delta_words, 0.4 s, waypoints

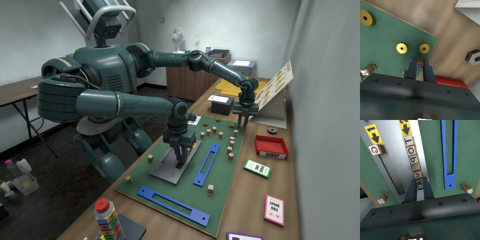R -4 456 493, 7 100 -3, 90 -8 -44, 16. L 299 470 729, 0 100 0, 96 0 -27, 16. Base. Camera 511, -1 51 86, 100 2 0

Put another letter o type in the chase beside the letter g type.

R left 1 down 4 away 3 tipaway 1 tipleft 2 close 16 L right 0 close 16
